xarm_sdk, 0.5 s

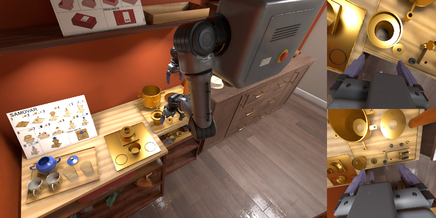R 464 1 1092, 0 0 -100, 0 -100 0, 94. L 324 142 899, 27 6 -96, 22 -98 0, 94. Base. Camera -360 598 1732, 63 -39 -67, -51 -86 3
right.set_servo_cartesian([464.3, 1.2, 1091.9, 180.0, 0.0, 0.0])
right.set_gripper_position(850)
left.set_servo_cartesian([324.3, 141.6, 898.8, 179.7, -15.7, 12.9])
left.set_gripper_position(847)
base.move(0.0, 0.0, 0.0)

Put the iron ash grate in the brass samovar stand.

right.set_servo_cartesian([464.2, 1.2, 1092.0, 180.0, 0.0, 0.0])
left.set_servo_cartesian([350.1, 25.2, 892.0, 179.8, -13.2, -6.5])
